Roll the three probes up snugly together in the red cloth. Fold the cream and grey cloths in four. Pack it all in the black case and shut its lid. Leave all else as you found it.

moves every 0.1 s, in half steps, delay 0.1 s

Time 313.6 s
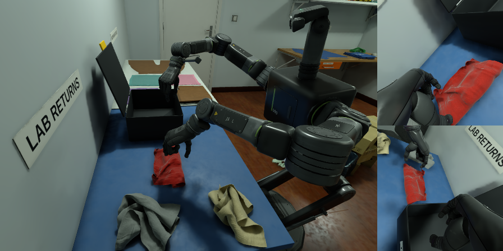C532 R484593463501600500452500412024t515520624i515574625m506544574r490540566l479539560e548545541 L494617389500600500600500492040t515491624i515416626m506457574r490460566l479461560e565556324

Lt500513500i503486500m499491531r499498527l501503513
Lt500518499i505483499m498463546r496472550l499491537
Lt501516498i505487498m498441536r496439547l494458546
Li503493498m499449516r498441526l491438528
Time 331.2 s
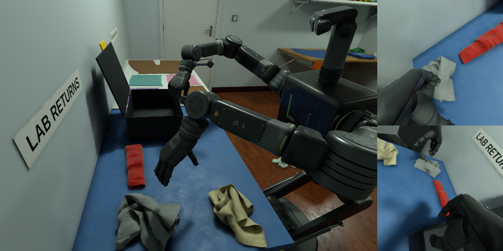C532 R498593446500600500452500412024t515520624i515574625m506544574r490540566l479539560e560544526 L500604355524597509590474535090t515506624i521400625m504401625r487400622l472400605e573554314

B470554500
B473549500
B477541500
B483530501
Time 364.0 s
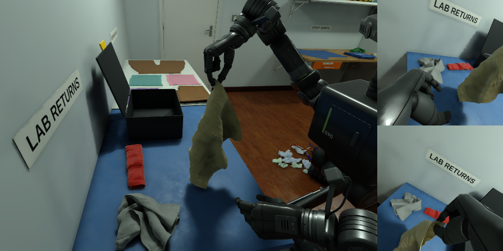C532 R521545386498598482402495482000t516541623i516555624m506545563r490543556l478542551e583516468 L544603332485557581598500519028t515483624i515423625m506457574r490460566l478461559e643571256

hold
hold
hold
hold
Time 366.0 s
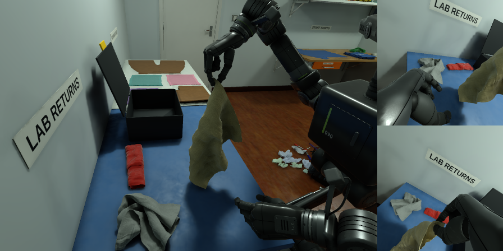C532 R521545386498598482402495482000t516541623i516555624m506545563r490543556l478542551e583516468 L544603331485557581598500519028t515483624i515423625m506457574r490460566l478461559e643571256

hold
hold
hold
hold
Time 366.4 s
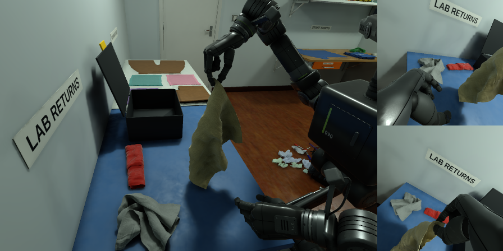C532 R521545386498598482402495482000t516541623i516555624m506545563r490543556l478542551e583516468 L544603331485557581598500519028t515483624i515423625m506457574r490460566l478461559e643571256

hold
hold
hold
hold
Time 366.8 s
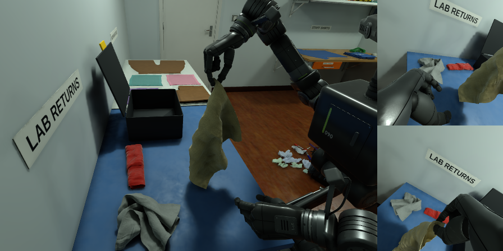C532 R521545386498598482402495482000t516541623i516555624m506545563r490543556l478542551e583516468 L544603331485557581598500519028t515483624i515423625m506457574r490460566l478461559e643571256

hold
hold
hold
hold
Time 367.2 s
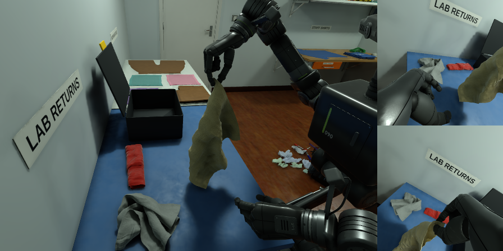C532 R521545386498598482402495482000t516541623i516555624m506545563r490543556l478542551e583516468 L544603331485557581598500519028t515483624i515423625m506457574r490460566l478461559e643571256

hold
R493498503500506500500 L496496507502502501500
R483498506501512498500 L488496512504502500500
R475500506499516497500 L482494515506502501500
R474500505499516497500 L481494512506502501500
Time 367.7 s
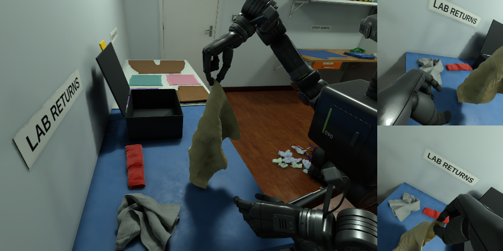C532 R520545387498598482401495485000t516541623i516555624m506545563r490543556l478542551e583516467 L543603333485556581598500518028t515483624i515423625m506457574r490460566l478461559e641571256

R474500505499516497500 L483492513506502501500
R475498506500516496500 L485492514506502501500
R475498506500516496500 L485492514506502501500
R476498505499516497500 L483494513506504501500
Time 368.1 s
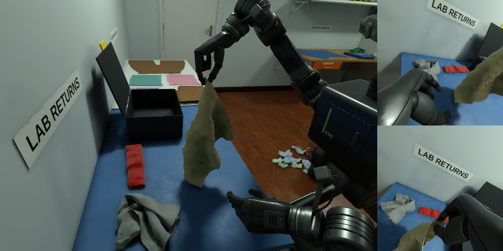C532 R514545388499598482400498496000t515541623i516555624m506545563r490543556l478542551e581516463 L539602335486553584599500517028t515483624i515423625m506457574r490460566l478461559e637572257

R476498505501516498500 L483494513506504501500
R476498505501516498500 L485494514
R475498506499516497500 L485492514504502500500
R475498506499516497500e494500471 L485492514506502501500
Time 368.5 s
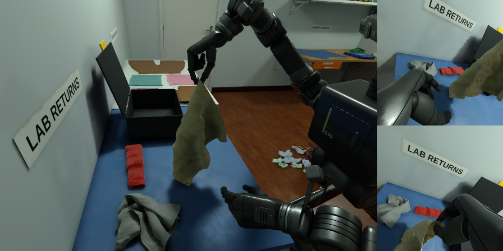C532 R509545389499598483400500507000t515541623i516555624m506545563r490543556l478542551e580516459 L536601338488549586599500514028t515483624i515423625m506457574r490460566l478461559e633573258

R475498506499516497500 L482494515506502501500
R475498506499516497500 L483492513506502501500
R475500506499516497500 L483494513506502501500
R475500506499516497500 L485494514506504501500
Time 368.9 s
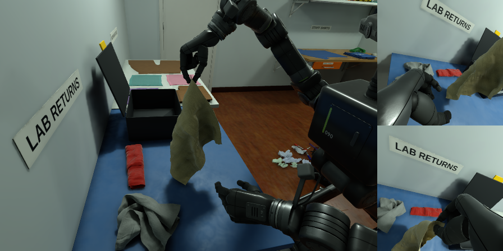C532 R504545390499598482401502516000t515541623i516555624m506545563r490543556l478542551e579516453 L532600340488547588599500513028t515483624i515423625m506457574r490460566l478461559e629575260

R476498505501516498500 L485494514506504501500
R478498506501516498500 L486494512
R486498503501510498500 L490494508
L497494505502500501500e491496504
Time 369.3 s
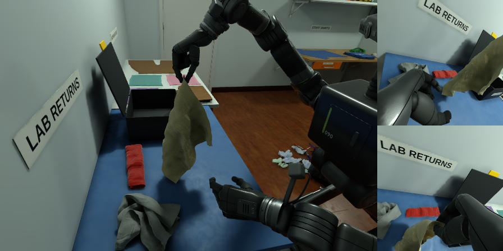C532 R498545391499598482404504528000t515541623i516555624m506545563r490543556l478542551e577518448 L529599343491543590599500510028t515483624i515423625m506457574r490460566l478461559e625577262

hold
hold
hold
R502498501
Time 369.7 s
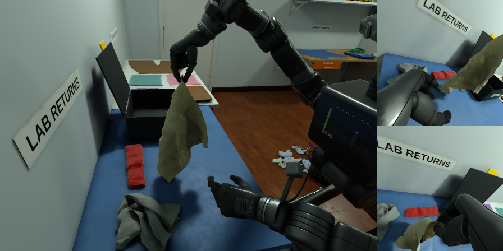C532 R497545391500598482405505530000t515541623i516555624m506545563r490543556l478542551e577518446 L528598344490542590599500510028t515483624i515423625m506457574r490460566l478461559e624577262

hold
hold
hold
hold
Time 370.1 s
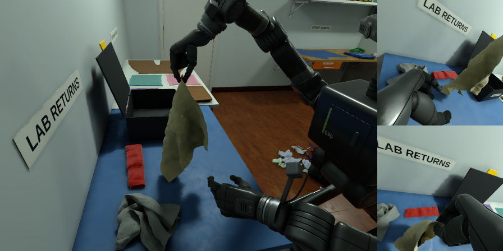C532 R497545391499598482405505530000t515541623i516555624m506545563r490543556l478542551e577518446 L528598344490542590599500510028t515483624i515423625m506457574r490460566l478461559e624577262

hold
R504498500 L503498502
hold
hold
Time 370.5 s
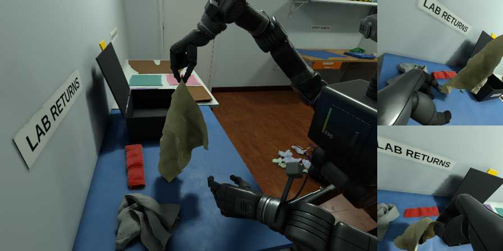C532 R497545391500598482405505530000t515541623i516555624m506545563r490543556l478542551e577518446 L528598344490542590599500510028t515483624i515423625m506457574r490460566l478461559e624577262

hold
hold
hold
hold
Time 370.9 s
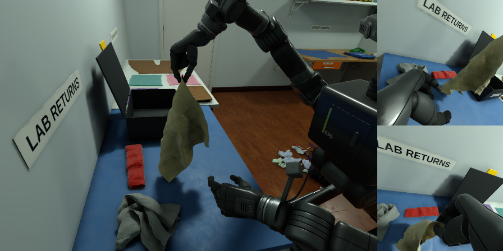C532 R497545391499598482405505530000t515541623i516555624m506545563r490543556l478542551e577518447 L528598344490542590599500510028t515483624i515423625m506457574r490460566l478461559e624577262

hold
L502498501
hold
hold
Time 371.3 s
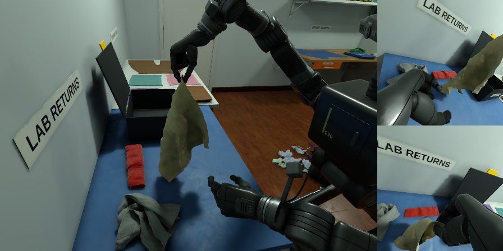C532 R497545391499598482405505530000t515541623i516555624m506545563r490543556l478542551e577518447 L528598344490542590599500510028t515483624i515423625m506457574r490460566l478461559e624577262

hold
hold
hold
hold
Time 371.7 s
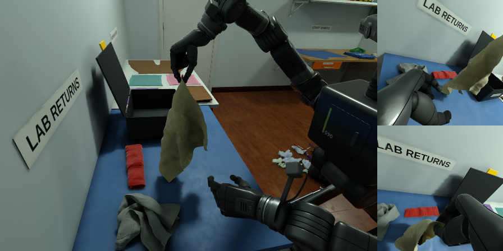C532 R497545391499598482405505530000t515541623i516555624m506545563r490543556l478542551e577518447 L528598344490542590599500510028t515483624i515423625m506457574r490460566l478461559e624577262

hold
hold
hold
hold
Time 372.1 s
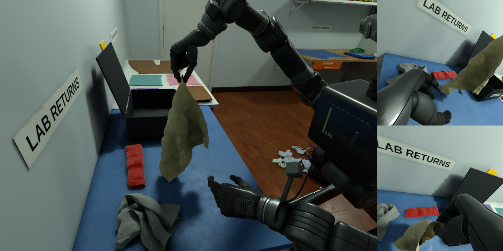C532 R497545391499598482405505530000t515541623i516555624m506545563r490543556l478542551e577518447 L528598344490542590599500510028t515483624i515423625m506457574r490460566l478461559e624577262

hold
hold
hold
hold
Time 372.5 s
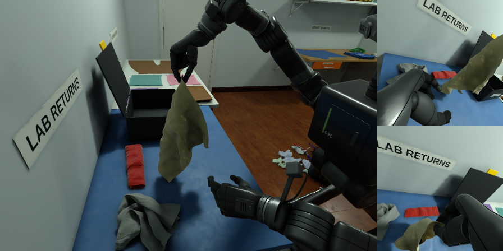C532 R497545391499598482405505530000t515541623i516555624m506545563r490543556l478542551e577518447 L528598344490542590599500510028t515483624i515423625m506457574r490460566l478461559e624577262

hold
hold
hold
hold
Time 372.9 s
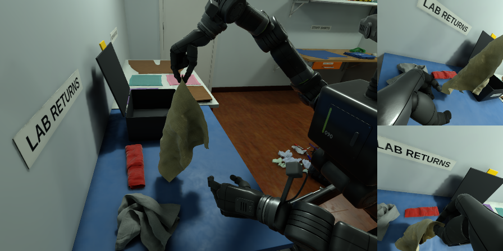C532 R497545391499598482405505530000t515541623i516555624m506545563r490543556l478542551e577518447 L528598344490542590599500510028t515483624i515423625m506457574r490460566l478461559e624577262

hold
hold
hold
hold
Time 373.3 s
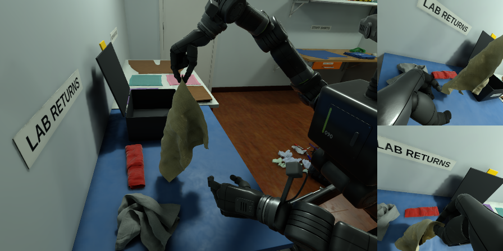C532 R497545391499598482405505530000t515541623i516555624m506545563r490543556l478542551e577518447 L528598344490542590599500510028t515483624i515423625m506457574r490460566l478461559e624577262

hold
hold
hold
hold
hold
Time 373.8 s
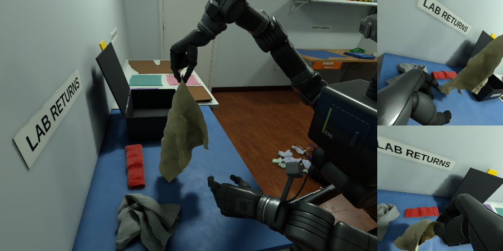C532 R497545391499598482405505530000t515541623i516555624m506545563r490543556l478542551e577518447 L528598344490542590599500510028t515483624i515423625m506457574r490460566l478461559e624577262

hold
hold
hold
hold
